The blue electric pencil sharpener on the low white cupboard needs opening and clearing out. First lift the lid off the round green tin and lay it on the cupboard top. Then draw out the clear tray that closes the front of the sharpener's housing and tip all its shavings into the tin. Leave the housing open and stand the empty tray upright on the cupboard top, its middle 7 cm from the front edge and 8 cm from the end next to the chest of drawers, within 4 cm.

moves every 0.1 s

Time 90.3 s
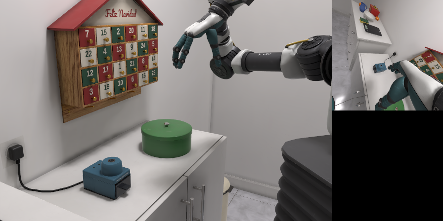C517 R524532459500600500403500475096t515488623i521606624m504606625r487607622l472604602e558540518

R501498498
R501494498e505495504
R501487498e505488503
R501478498500500501500e506480503
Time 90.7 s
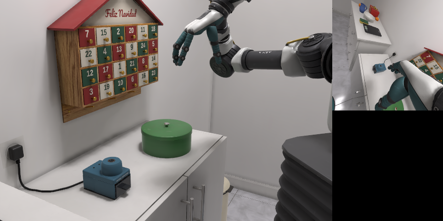C517 R524529459500600499403500475096t515488623i521606624m504606625r487607622l472604602e557538518

R502473498e504477501
R501473498e504477501
R500478497e508477504
R500488499e511482507
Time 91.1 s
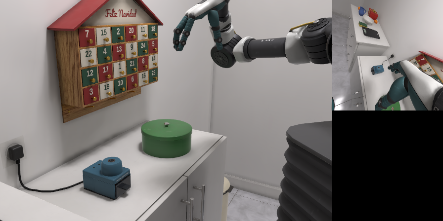C517 R525520459499600500403499475096t515488623i521606624m504606625r487607622l472604602e557529517

Re509491507
hold
hold
hold
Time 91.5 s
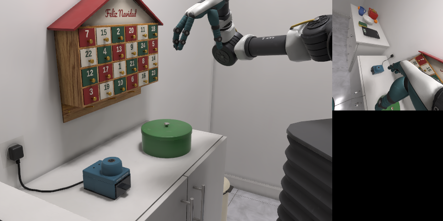C517 R524520459499600500403499475096t515488623i521606624m504606625r487607622l472604602e559528518

hold
hold
Ri499500500m500495500r500499500
Ri497500500m500471496r500482501l500495503
Ri495500500m501447477r501452490l503467506
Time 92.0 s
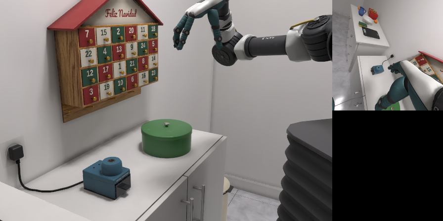C517 R524520459499600499403499475096t515488623i520606624m504596625r487602622l472603603e559528518

Ri495500500m502448460r502438461l507440489
Rm502469456r502457449l507443460
Rm501489472r501483462l502471455
Rr501498481
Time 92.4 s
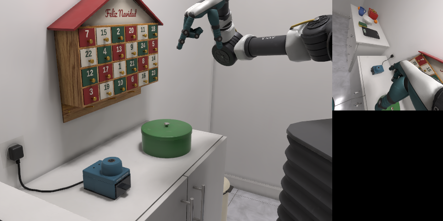C517 R524520459499600499403499475072t515488623i515605624m506544578r489541574l478537571e559528518

Rm500499496l500501489
Rr500500495l501500495
Rl501500497
R501498496499500499500r500500499
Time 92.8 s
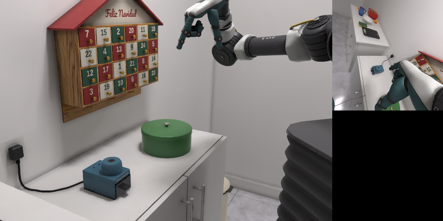C517 R524520459499600499403499475072t515488623i515605624m506543574r490540566l479539560e559528518

R501499494498500499500
R501500492496501498500
R502501491495501498500
R503501489494501497500
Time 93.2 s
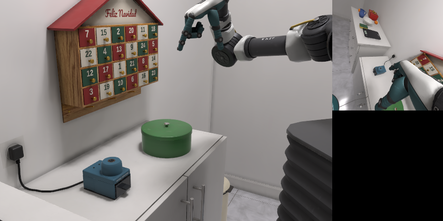C517 R525520457501600494403500476072t515488623i515605624m506543574r490540566l479539560e559529518

R504502487492502496500
R504502484490502495500
R505503482489503494500
R506503480488503493500
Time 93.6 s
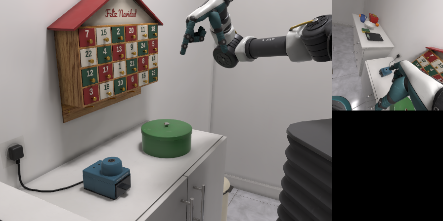C517 R526522451508598481402504479072t515488623i515605624m506543574r490540566l479539560e560530518

R507502479487503492500
R509501477485504490500
R510501476484505489500
R511500475483506487500
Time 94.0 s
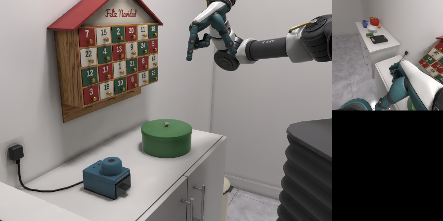C517 R530524442518590461402512483072t515488623i515605624m506543574r490540566l479539560e561533518

R511499475482507484500
R512497474480507482500
R513495474479508480500
R513493475480509477500
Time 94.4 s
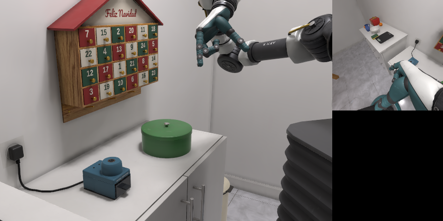C517 R535523431532569435406532487072t515488623i515605624m506543574r490540566l479539560e564534520

R512491476479510474500
R510489477479511472500
R509486478479512469500
R507484480479513466500
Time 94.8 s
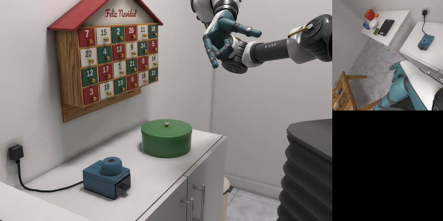C517 R540517422540531414423562486072t515488623i515605624m506543574r490540566l479539560e568537521

R503484482480513463500
R499484485481513461500
R495483486480514457500
R492484489481514455500
